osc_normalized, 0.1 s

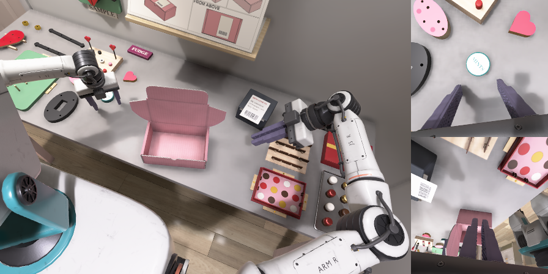R 506 -259 948, -17 61 -77, -96 -26 1, 9. L 519 314 826, 16 14 -98, 67 -74 0, 76. Base. Camera 90 -191 1601, 48 11 -87, 34 -94 7

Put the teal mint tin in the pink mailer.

[0.000, 0.000, 0.000, 0.000, 0.000, 0.000, 0.85, 0.018, 0.014, 0.019, 0.000, 0.000, 0.000, -0.18, 0.000, 0.000, 0.000]
